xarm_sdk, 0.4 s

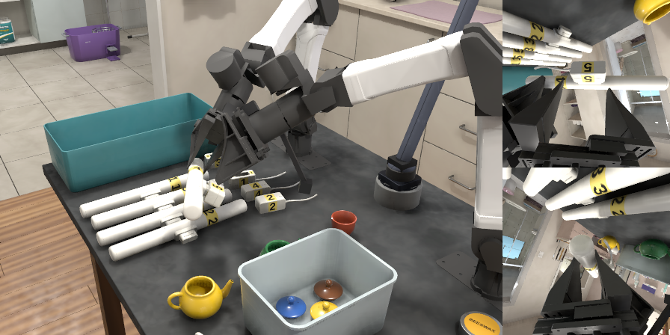R 417 -147 124, 69 49 -53, -72 47 -51, 29. L 410 -31 159, 79 -34 -51, 58 71 40, 75. Camera 771 695 629, -43 -76 -49, -87 49 0
right.set_servo_cartesian([416.5, -147.0, 124.4, -136.2, 42.5, -90.0])
right.set_gripper_position(326)
left.set_servo_cartesian([409.6, -30.6, 159.0, 141.7, 49.2, 110.2])
left.set_gripper_position(848)

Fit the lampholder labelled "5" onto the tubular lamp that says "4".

right.set_servo_cartesian([416.4, -147.1, 124.2, -136.2, 42.4, -90.0])
right.set_gripper_position(212)
left.set_servo_cartesian([421.0, -33.3, 163.4, 142.0, 28.8, 83.4])
left.set_gripper_position(850)
